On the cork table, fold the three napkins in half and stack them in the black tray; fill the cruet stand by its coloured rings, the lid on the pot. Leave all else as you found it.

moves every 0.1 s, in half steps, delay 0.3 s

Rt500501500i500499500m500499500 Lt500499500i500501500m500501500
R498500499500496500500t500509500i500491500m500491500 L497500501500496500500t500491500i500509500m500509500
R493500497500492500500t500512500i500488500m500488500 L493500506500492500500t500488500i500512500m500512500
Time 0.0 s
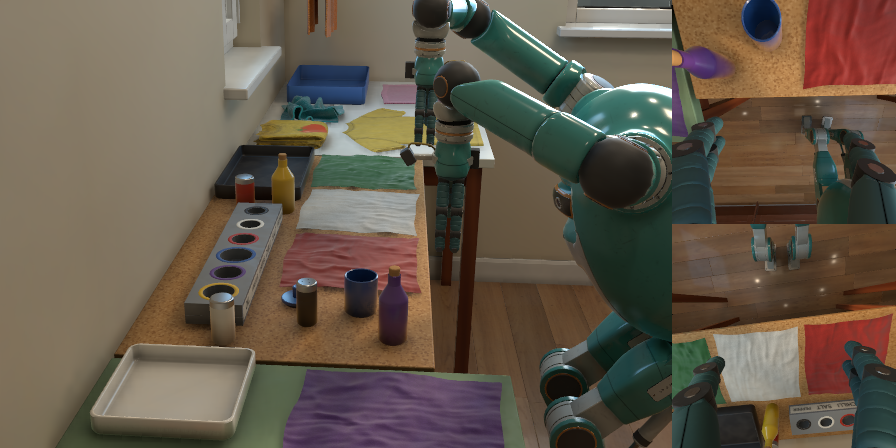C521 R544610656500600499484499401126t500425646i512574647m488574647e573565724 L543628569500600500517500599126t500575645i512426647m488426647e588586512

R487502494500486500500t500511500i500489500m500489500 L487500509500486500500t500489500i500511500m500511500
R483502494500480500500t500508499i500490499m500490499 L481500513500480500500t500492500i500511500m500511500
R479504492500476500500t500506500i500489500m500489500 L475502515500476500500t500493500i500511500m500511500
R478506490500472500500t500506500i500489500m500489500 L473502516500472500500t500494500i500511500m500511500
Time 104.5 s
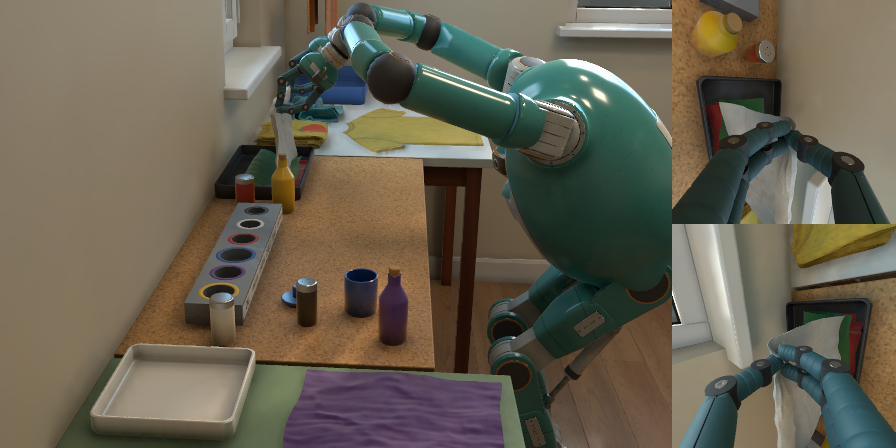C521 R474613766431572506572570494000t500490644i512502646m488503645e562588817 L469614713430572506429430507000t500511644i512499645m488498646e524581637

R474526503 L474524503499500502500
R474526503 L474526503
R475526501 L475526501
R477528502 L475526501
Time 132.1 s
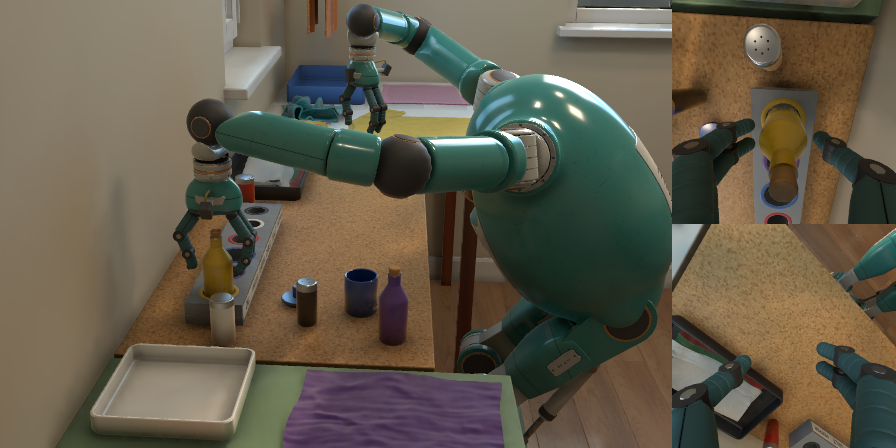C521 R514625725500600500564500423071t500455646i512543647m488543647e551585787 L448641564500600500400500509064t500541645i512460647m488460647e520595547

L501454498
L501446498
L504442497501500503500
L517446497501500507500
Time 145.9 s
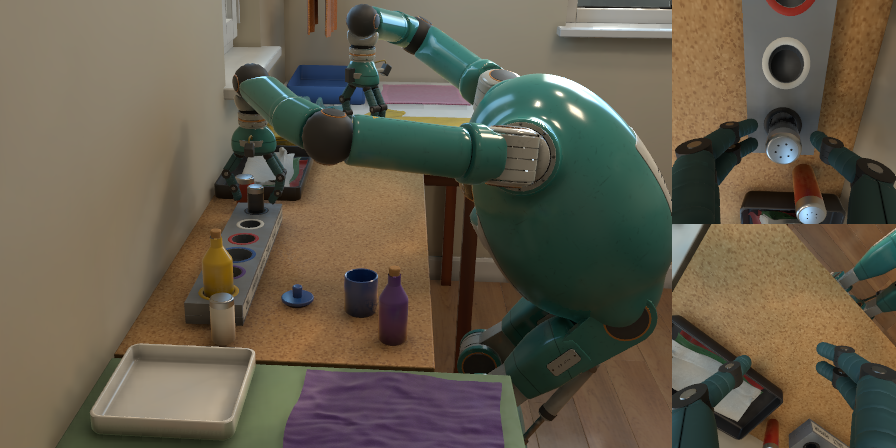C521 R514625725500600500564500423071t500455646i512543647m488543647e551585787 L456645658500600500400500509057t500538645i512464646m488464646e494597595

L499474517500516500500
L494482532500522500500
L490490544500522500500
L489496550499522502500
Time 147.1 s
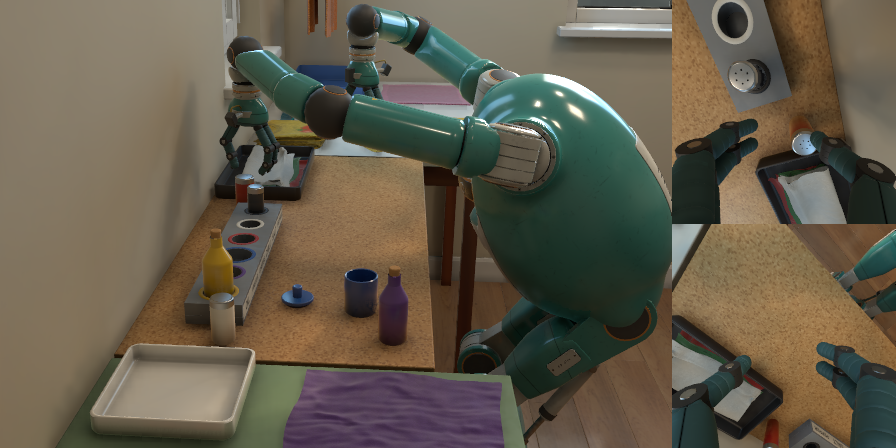C521 R514625725500600500564500423071t500455646i512543647m488543647e551585787 L452636678500600500411501546057t500538645i512464646m488464646e495592619

L491506518502514501500
L496504509
L498502504
hold
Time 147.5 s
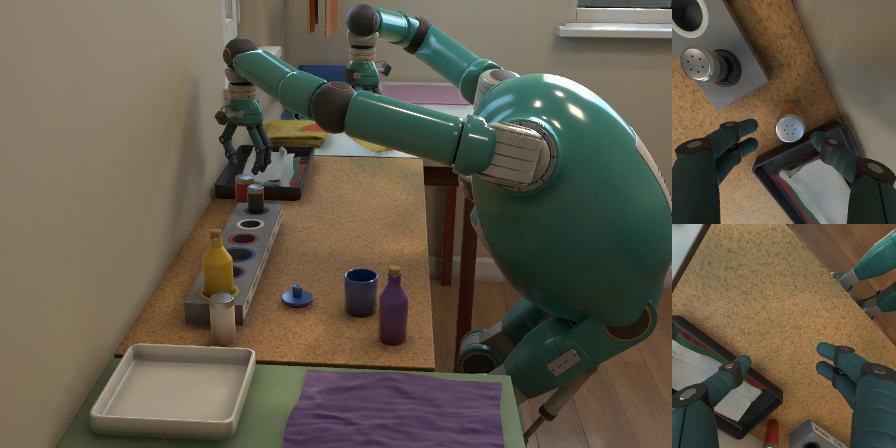C521 R514625725500600500564500423071t500455646i512543647m488543647e551585787 L449638686500600500421500562057t500538645i512464646m488464646e498593631

hold
hold
L500506500
L500512500
L500518500
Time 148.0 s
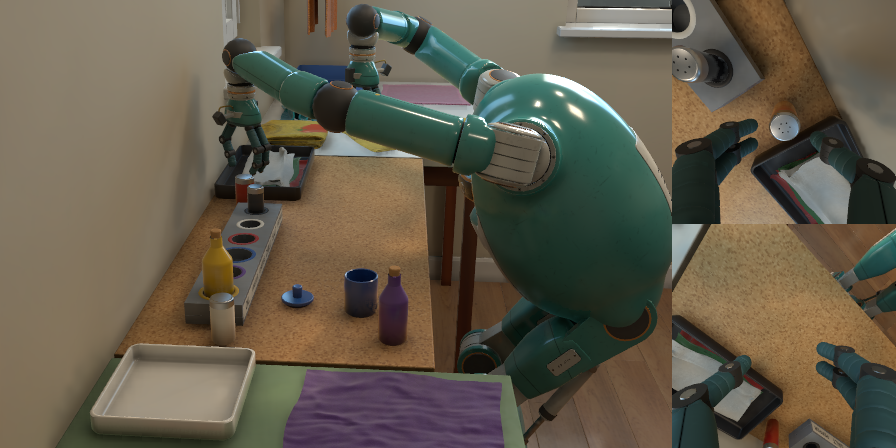C521 R514625725500600500564500423071t500455646i512543647m488543647e551585787 L448638687500600500423500564057t500538645i512464646m488464646e498593633

L499522502
L497526501
L499528502
L500528500
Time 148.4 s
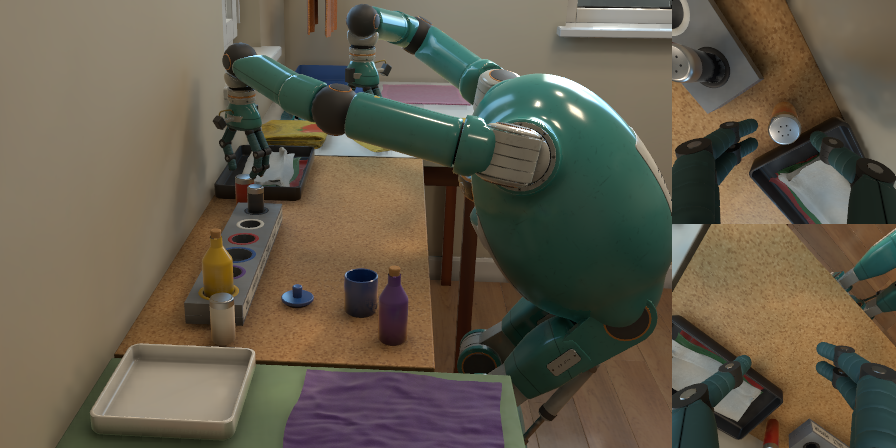C521 R514625725500600500564500423071t500455646i512543647m488543647e551585787 L448641687500600500423500564057t500538645i512464646m488464646e498595633

L500526500499502502500
L498518499
L500512500500500500500
L500508500
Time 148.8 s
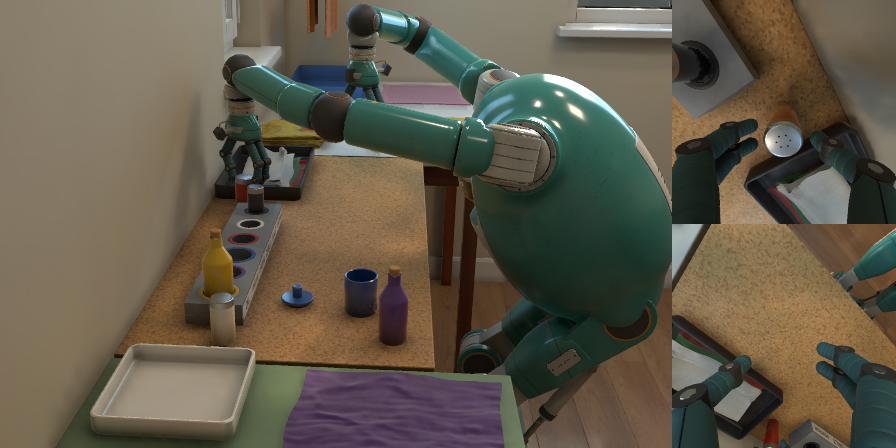C521 R514625725500600500564500423071t500455646i512543647m488543647e551585787 L448647687500600500423500564057t500538645i512464646m488464646e497598632

hold
hold
hold
Lt500495500i500505500m500505500
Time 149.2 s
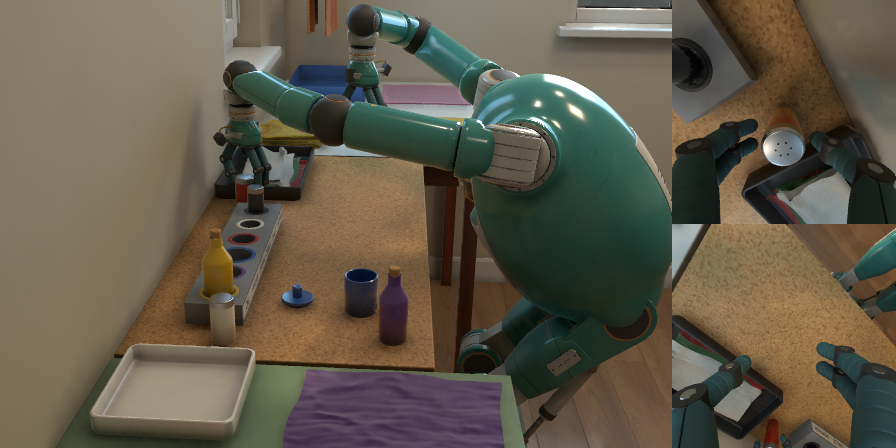C521 R514625725500600500564500423071t500455646i512543647m488543647e551585787 L448650687500600500424500565057t500538645i512464646m488464646e497599631

hold
Li500505500m500505500
Lt500495500i500505500m500505500
Li500505500m500505500
Lt500496500i500505500m500505500
Lt500495500i500505500m500505500
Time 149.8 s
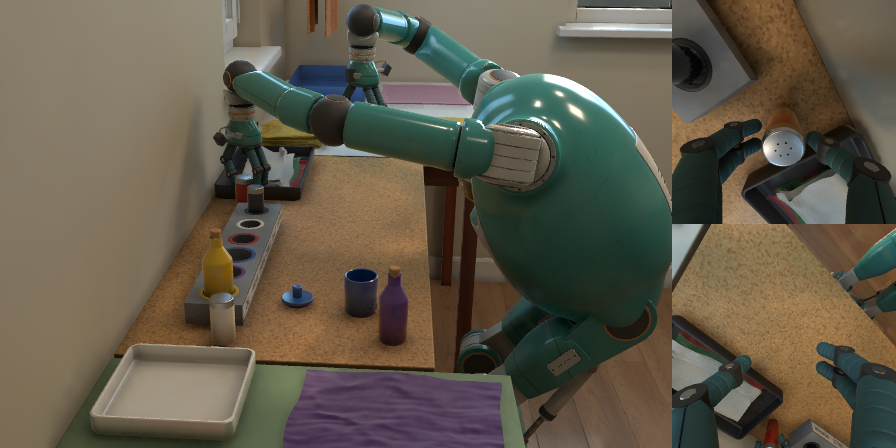C521 R514625725500600500564500423071t500455646i512543647m488543647e551585787 L448650687500600500424500565048t500533645i512468646m488468647e497599631

Li500505500m500505500
Lt500499500i500505500m500505500
Lt500497499i500502499m500502499
Lt500489497i500507498m500507498
Lt500481494i500512496m500512496
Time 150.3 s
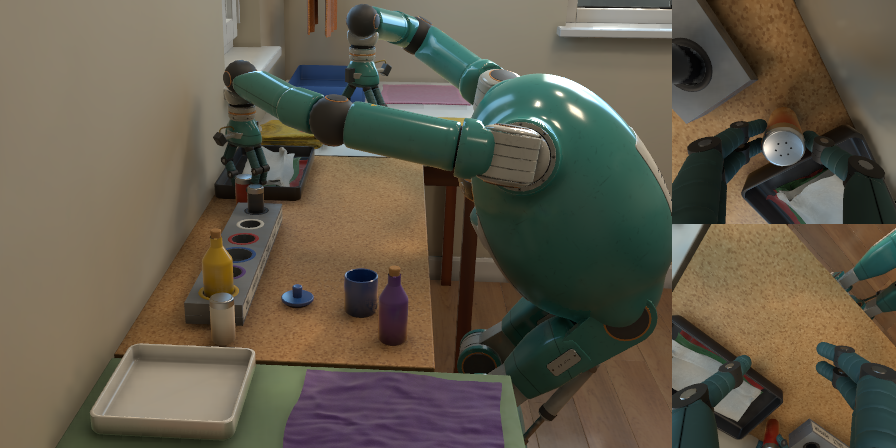C521 R514625725500600500564500423071t500455646i512543647m488543647e551585787 L448650687500600500424500565036t500528646i512475647m488475647e497599631

Lt500480493i500514496m500514496
Li500515496m500515496
Lt500481494
hold
hold
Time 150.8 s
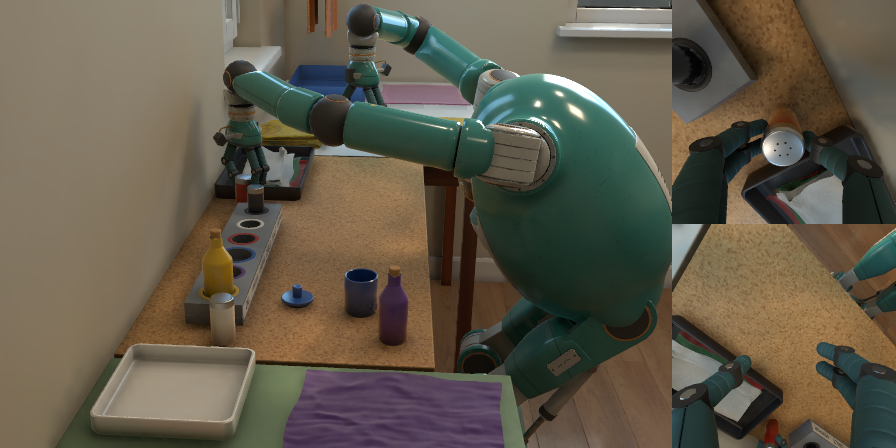C521 R514625725500600500564500423071t500455646i512543647m488543647e551585787 L448650687500600500424500565033t500526645i512475646m488475646e497599631

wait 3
L500488500
L501474498
L505458498500498500500
L511448496500496500500
L525450490500490500500
L540460481501482498500
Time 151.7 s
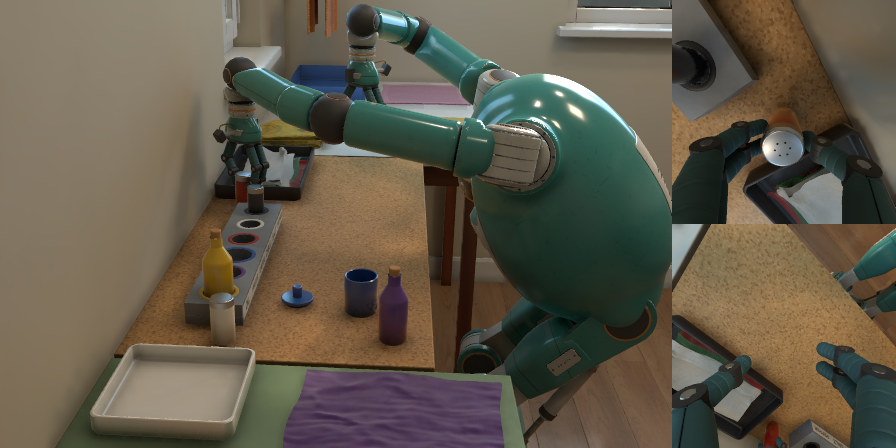C521 R514625725500600500564500423071t500455646i512543647m488543647e551585787 L448647687499600500424500565033t500526645i512475646m488475646e497598631

L551472471501478498500
L557482467498478499500
L558490461498478499500
L555492455501476498500
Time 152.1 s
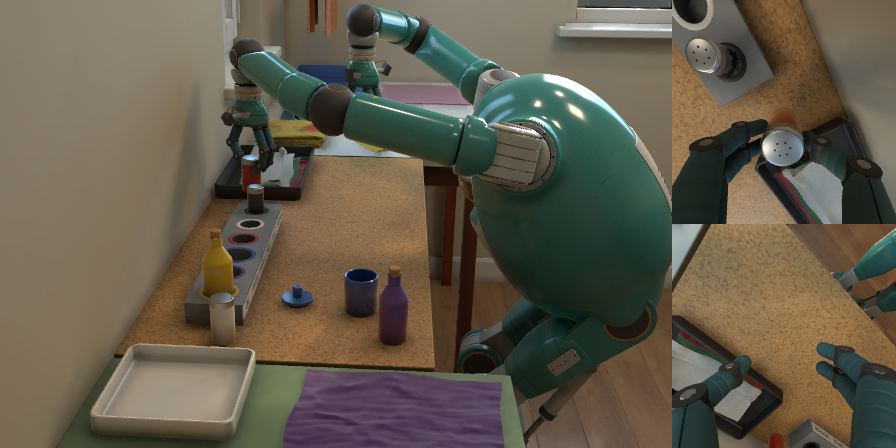C521 R514625725500600500564500423071t500455646i512543647m488543647e551585787 L453637685500600500419500558033t500526645i512475646m488475646e496593625

L545494446501474498500
L537496440501474498500
L532498438499476497500
L524498436498476499500
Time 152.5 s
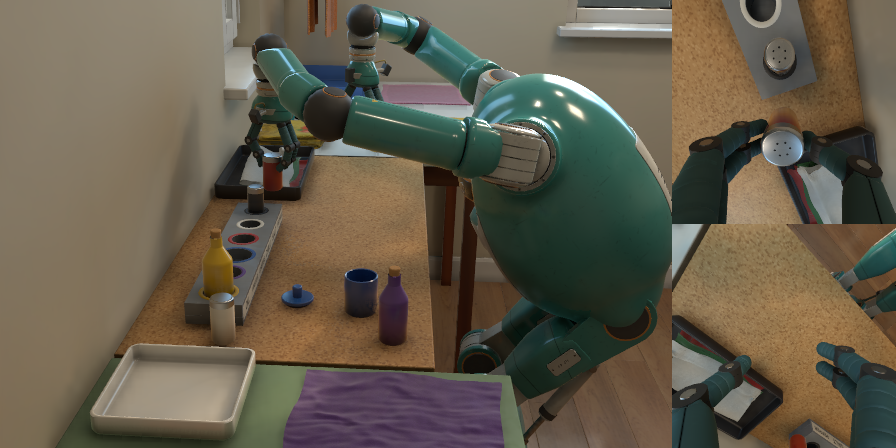C521 R514625725500600500564500423071t500455646i512543647m488543647e551585787 L466634676499600500410500544033t500526645i512475646m488475646e494591609

L512498433500478500500
L502498430501480498500
L491500430499486497500
L483500432498492499500
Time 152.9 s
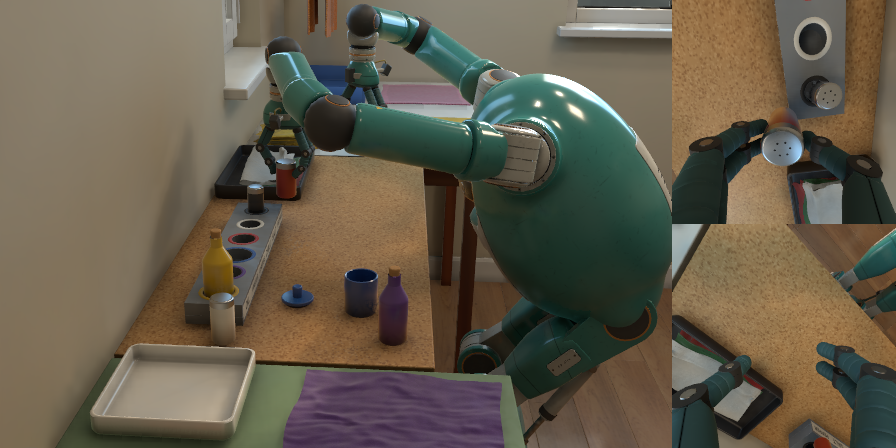C521 R514625725500600500564500423071t500455646i512543647m488543647e551585787 L472634663500600500403500526033t500526645i512475646m488475646e495591594

L479500432500494500500
L475500435500494500500e520498452
L471500435500494500500e519496460
L467502438500494500500e515500467
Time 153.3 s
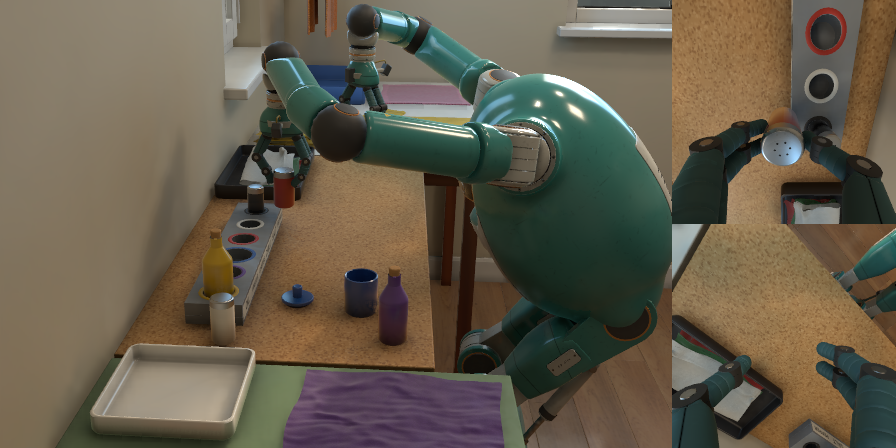C521 R514625725500600500564500423071t500455646i512543647m488543647e551585787 L471634648500600500401500515033t500526645i512475646m488475646e499592581

L465506439
L463508443498498499500
L460510450t500482494i500516495m500515495
L462512460499500502500
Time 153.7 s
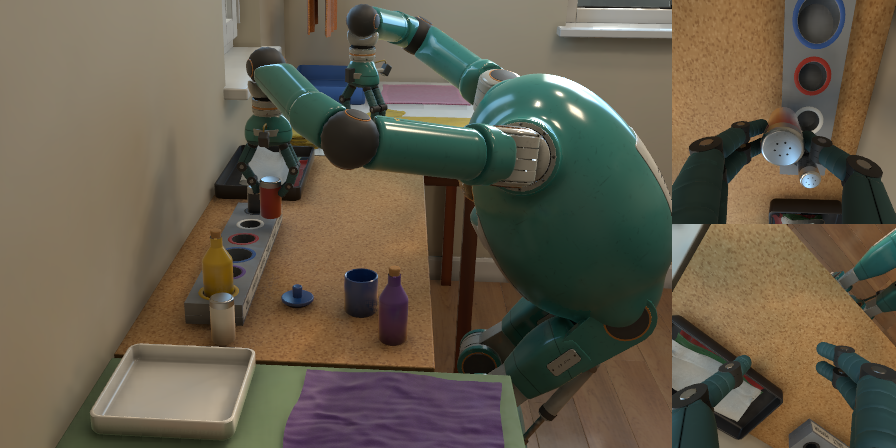C521 R514625725500600500564500423071t500455646i512543647m488543647e551585787 L465634634500600500401500510033t500526645i512475646m488475646e503592572

L470510470
L476508480
L487504490
hold
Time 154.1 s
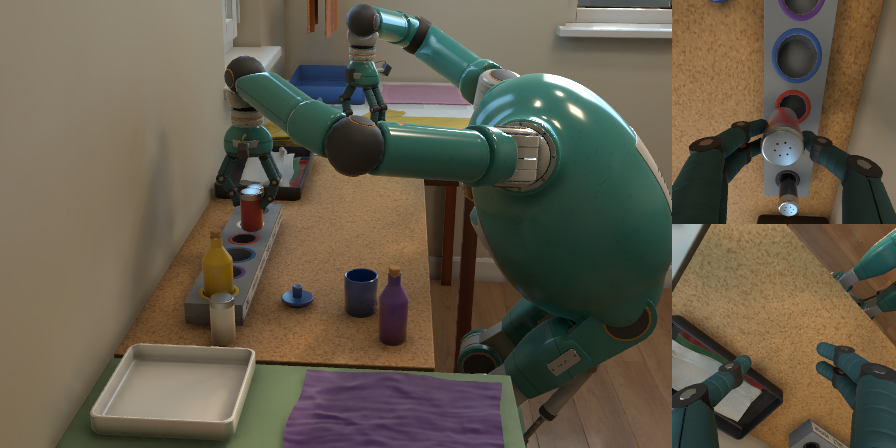C521 R514625725500600500564500423071t500455646i512543647m488543647e551585787 L456636623500600500400500509033t500526645i512475646m488475646e504593568

hold
hold
L499500502
L501504503
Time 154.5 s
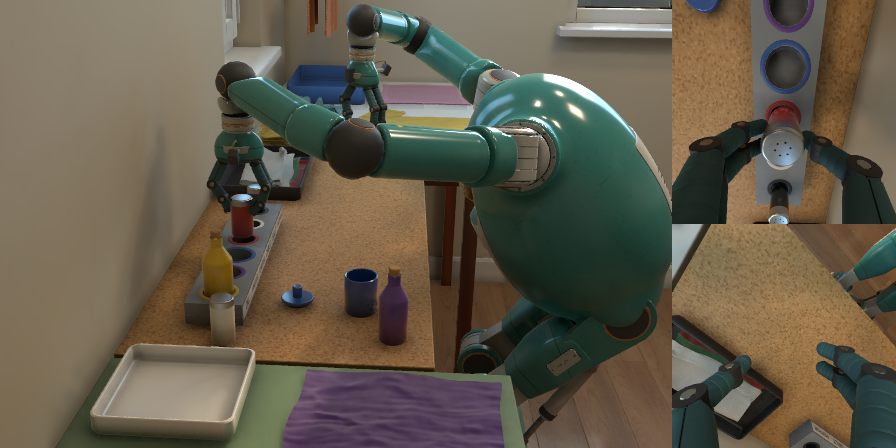C521 R514625725500600500564500423071t500455646i512543647m488543647e551585787 L453638620500600500400500509033t500526645i512475646m488475646e504594568

L501508503503498499500
L500510500
L500510500500500500500
L500512500
L500512500
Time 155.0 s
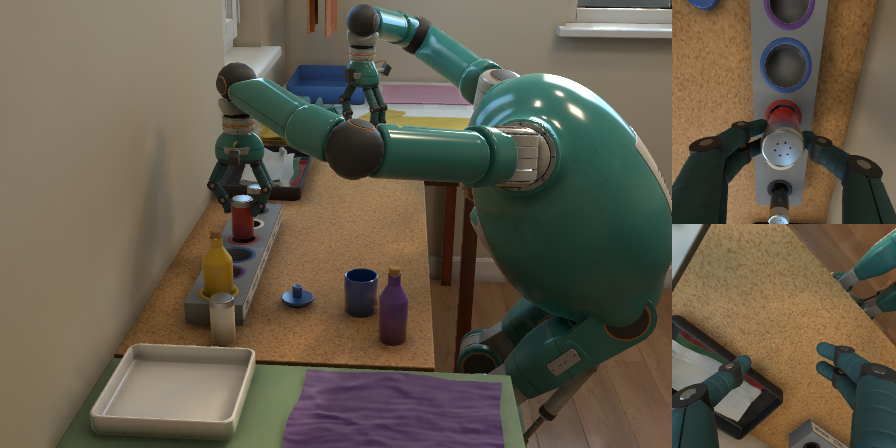C521 R514625725500600500564500423071t500455646i512543647m488543647e551585787 L453639620500600500400500509033t500526645i512475646m488475646e504595568

L500510500
L500508500
L500510500
L500510500
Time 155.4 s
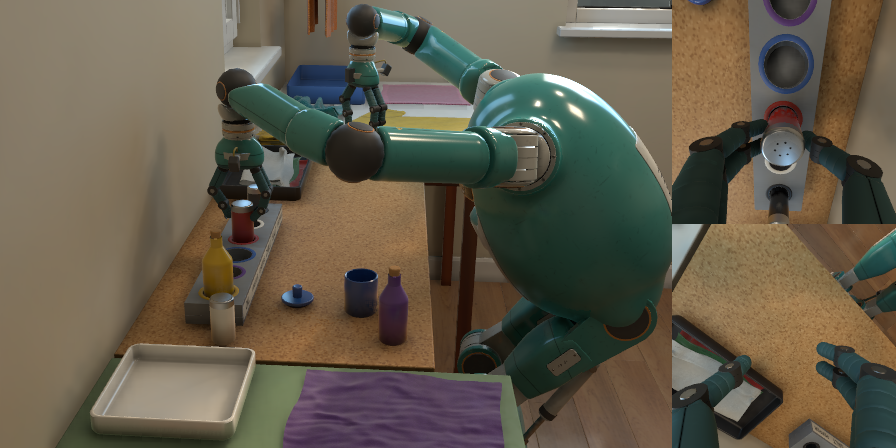C521 R514625725500600500564500423071t500455646i512543647m488543647e551585787 L453641620500600500400500509033t500526645i512475646m488475646e504596567

L500510500
L500510500
L500510500
L500510500
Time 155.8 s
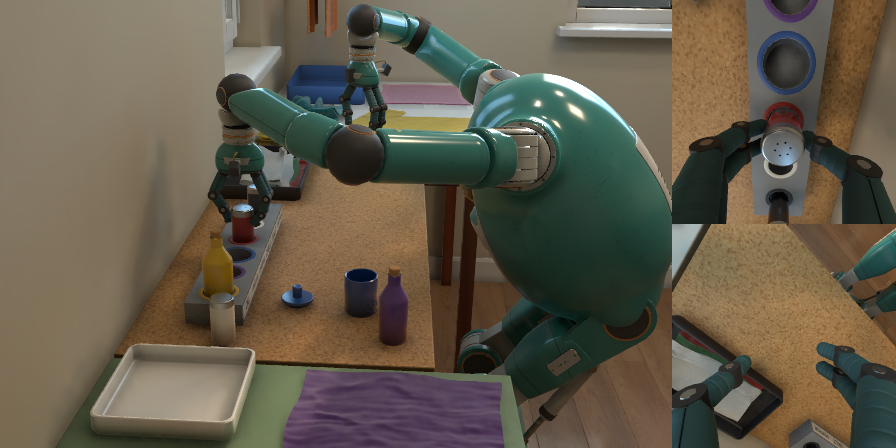C521 R514625725500600500564500423071t500455646i512543647m488543647e551585787 L453643620500600500400500509033t500526645i512475646m488475646e504597567

L500510500
L500508500
L500500500
hold
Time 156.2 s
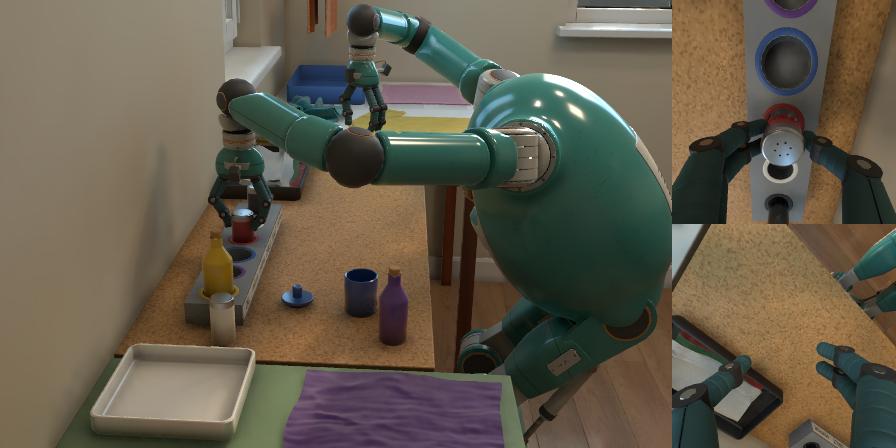C521 R514625725500600500564500423071t500455646i512543647m488543647e551585787 L453646620500600500400500509033t500526645i512475646m488476646e504597567

L500500500
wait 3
Lt500490497i500509498m500508498
Lt500499500i500501500m500501500
Lt500501500i500499500m500499500
Lt500502500i500497500m500497500
Lt500503500i500496500m500496500
Lt500507500i500493500m500493500
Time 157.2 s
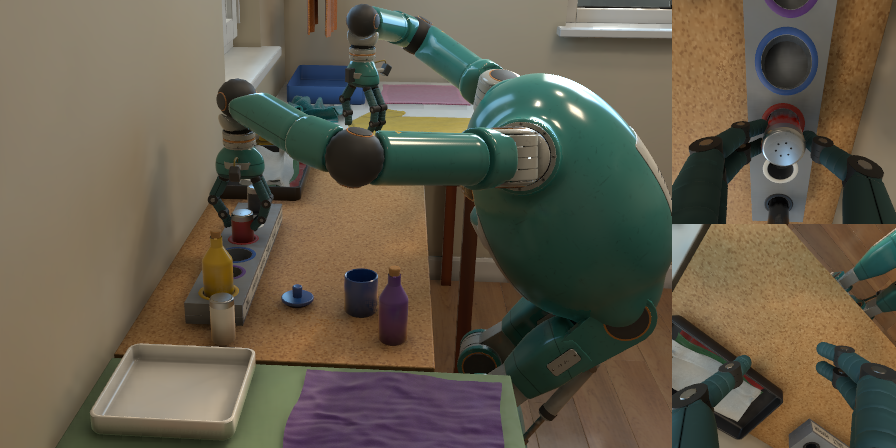C521 R514625725500600500564500423071t500455646i512543647m488543647e551585787 L453645620500600500400500509036t500528645i512474647m488474646e504598567

Lt500508500i500492500m500492500
hold
Lm500496500
hold
hold
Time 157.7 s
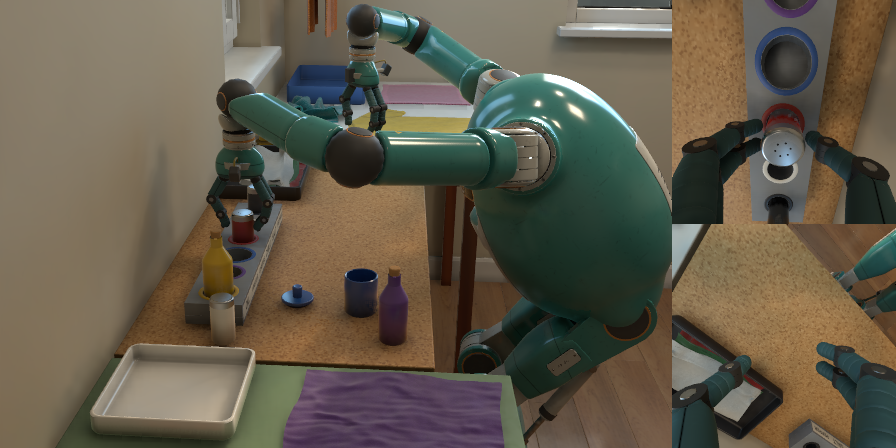C521 R514625725500600500564500423071t500455646i512543647m488543647e551585787 L453646620500600500400500509049t500534645i512468647m488468646e504598567

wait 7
L500488500
L501472498
L502456496
L507450490
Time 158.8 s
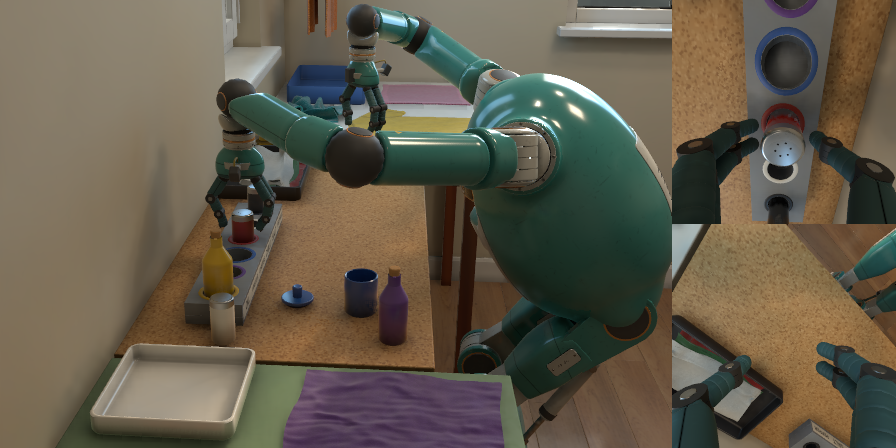C521 R514625725500600500564500423071t500455646i512543647m488543647e551585787 L453646620500600500400500509055t500537645i512465646m488464646e504598567

L521462470
L535478450
L543490438
L543494436
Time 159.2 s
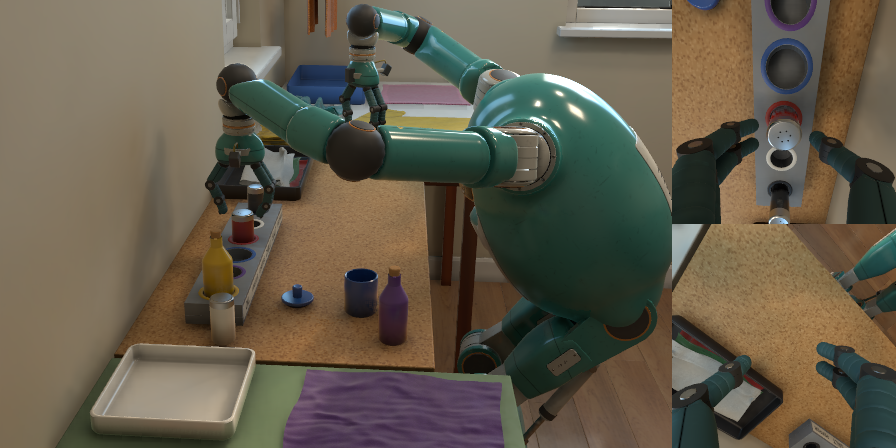C521 R514625725500600500564500423071t500455646i512543647m488543647e551585787 L454637619500600500400500509055t500537645i512465646m488464646e504594567

L541496437
L539498437
L535500435
L532500433
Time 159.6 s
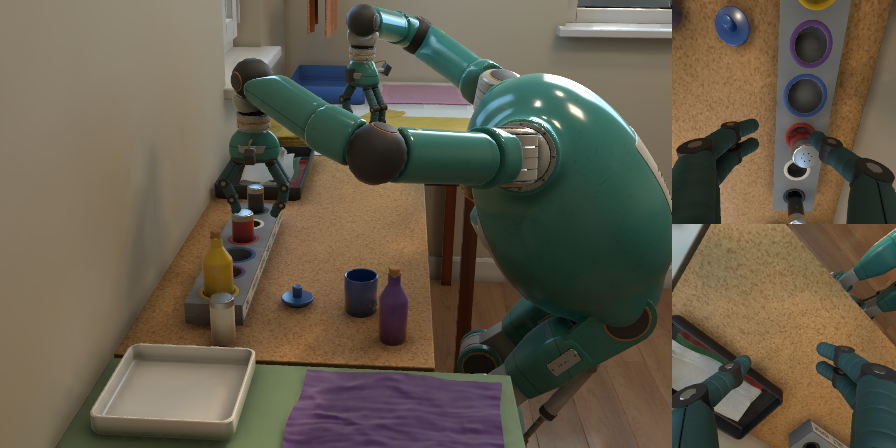C521 R514625725500600500564500423071t500455646i512543647m488543647e551585787 L462634607500600500400500509055t500537645i512465646m488464646e513593555

L531502430
L529502430
L527502429
L524502430
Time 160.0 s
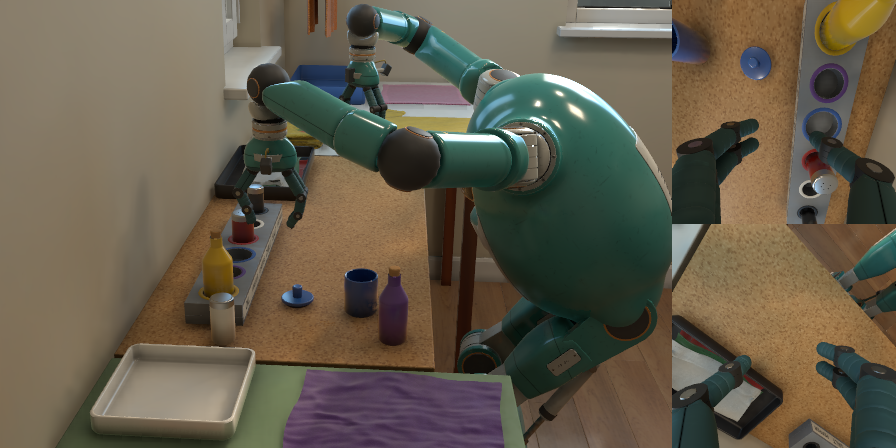C521 R514625725500600500564500423071t500455646i512543647m488543647e551585787 L470634593500600500400500509055t500537645i512465646m488464646e525591545

L518504429
L511504426
L501504423
L494504424
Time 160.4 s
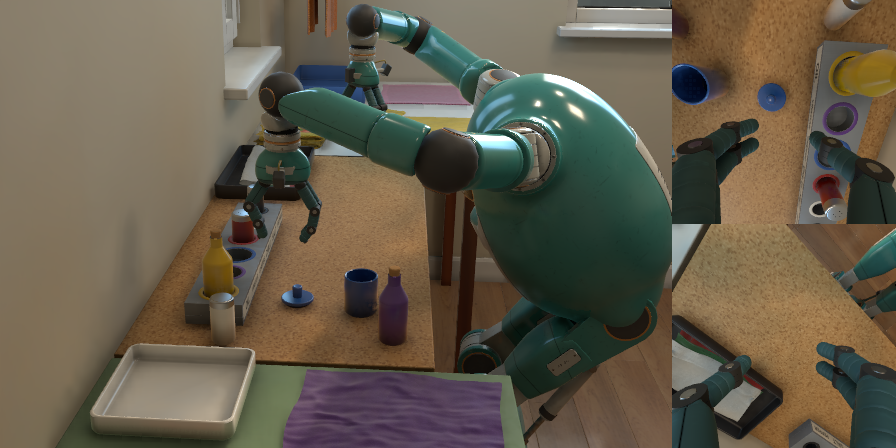C521 R514625725500600500564500423071t500455646i512543647m488543647e551585787 L476634577500600500400500509055t500537645i512465646m488464646e537590537

L488504428
L483506428
L475508431
L468510436
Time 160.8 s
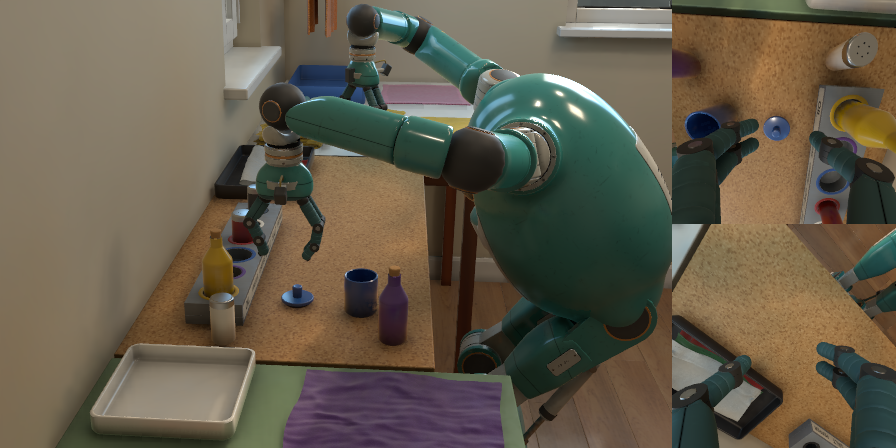C521 R514625725500600500564500423071t500455646i512543647m488543647e551585787 L476635561500600501400500509055t500537645i512465646m488464646e545588534

L452510453
L438512468
L435512483e439516526
L440510491e446506530
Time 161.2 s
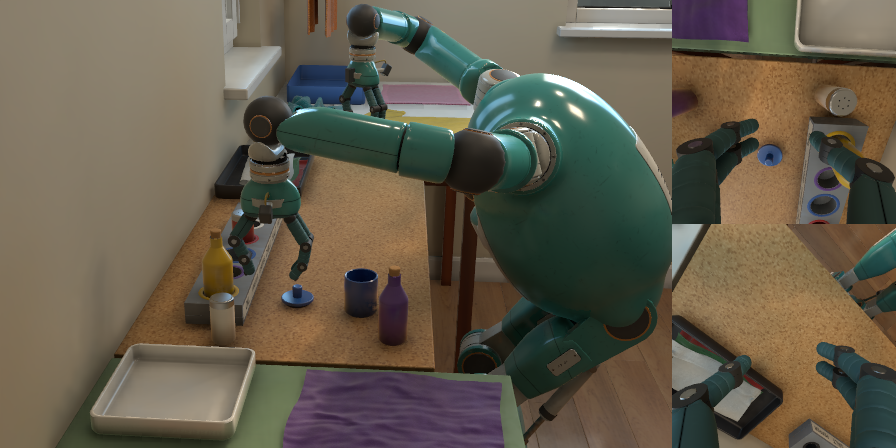C521 R514625725500600500564500423071t500455646i512543647m488543647e551585787 L471636546500600501400500509055t500537645i512465646m488464646e544589534

L453506497e457506526
L467506500
L483504499
hold
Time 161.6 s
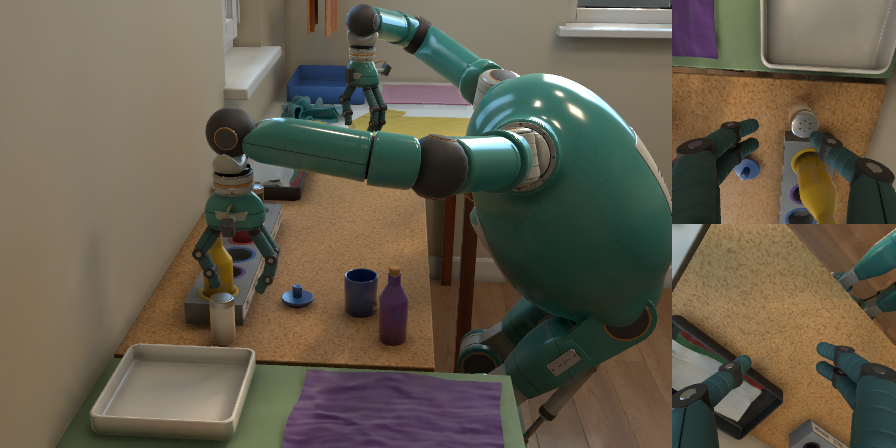C521 R514625725500600500564500423071t500455646i512543647m488543647e551585787 L458639541501600501400501509055t500537645i512465646m488464646e531592540

hold
hold
hold
L500506500
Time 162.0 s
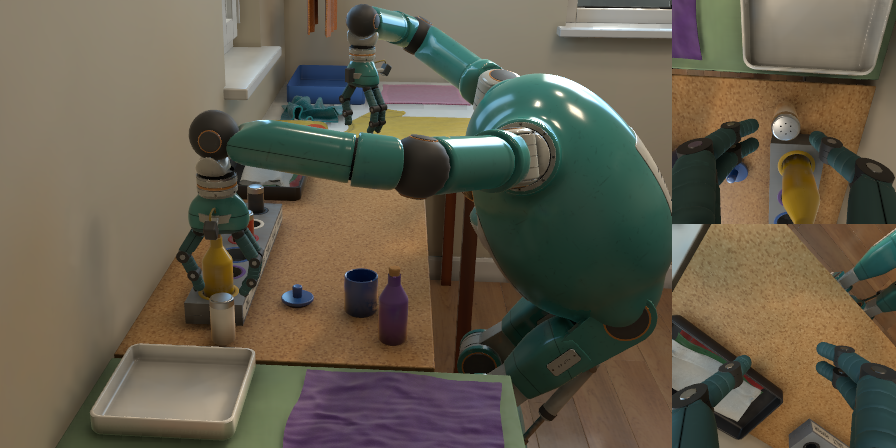C521 R514625725500600500564500423071t500455646i512543647m488543647e551585787 L453640541501600500400500509055t500537645i512465646m488464646e526594543

L498510499
L498516499
L497522501
L497528501
